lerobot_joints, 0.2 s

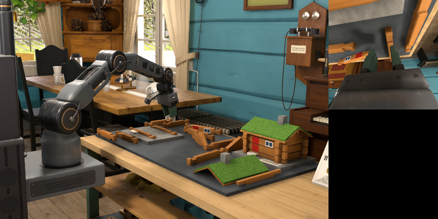R joints -17 49 60 -4 57 16, 670 174 87, 24 1 -97, -4 100 0, 34. Torso joints 447. Base. Camera -503 -1430 487, 57 80 -19, 82 -58 0
{"j1.pos": -16.9, "j2.pos": 49.4, "j3.pos": 60.0, "j4.pos": -4.0, "j5.pos": 57.2, "j6.pos": 16.2, "grip.pos": 37, "t1.pos": 446.9, "forward.pos": 0.0, "left.pos": 0.0, "turn_left.pos": 0.0}

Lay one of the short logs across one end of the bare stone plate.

{"j1.pos": -18.6, "j2.pos": 55.2, "j3.pos": 51.5, "j4.pos": -4.9, "j5.pos": 59.0, "j6.pos": 18.0, "grip.pos": 37, "t1.pos": 446.9, "forward.pos": 0.1, "left.pos": 0.0, "turn_left.pos": 0.0}
